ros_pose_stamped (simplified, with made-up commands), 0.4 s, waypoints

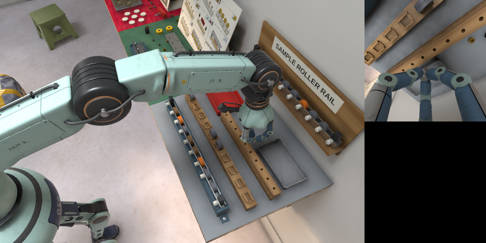R 688 -100 120, 7 -12 -99, 93 36 2, 8, tips 0 -12 147, 9 5 145, -12 8 147. Base. Camera 363 -402 778, 19 55 -81, 92 -39 -5
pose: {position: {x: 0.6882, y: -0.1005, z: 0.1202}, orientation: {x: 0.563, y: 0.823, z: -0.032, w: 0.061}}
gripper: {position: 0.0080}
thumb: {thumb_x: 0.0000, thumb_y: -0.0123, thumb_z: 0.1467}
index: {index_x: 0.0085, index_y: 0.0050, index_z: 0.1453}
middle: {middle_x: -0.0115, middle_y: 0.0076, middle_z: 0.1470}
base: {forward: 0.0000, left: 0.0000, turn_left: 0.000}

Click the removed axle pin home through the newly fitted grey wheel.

pose: {position: {x: 0.6775, y: -0.0818, z: 0.1296}, orientation: {x: 0.645, y: 0.751, z: 0.053, w: 0.129}}
gripper: {position: 0.0000}
thumb: {thumb_x: 0.0000, thumb_y: -0.0028, thumb_z: 0.1417}
index: {index_x: -0.0015, index_y: 0.0000, index_z: 0.1392}
middle: {middle_x: 0.0015, middle_y: -0.0024, middle_z: 0.1390}
base: {forward: 0.0000, left: 0.0002, turn_left: 0.000}
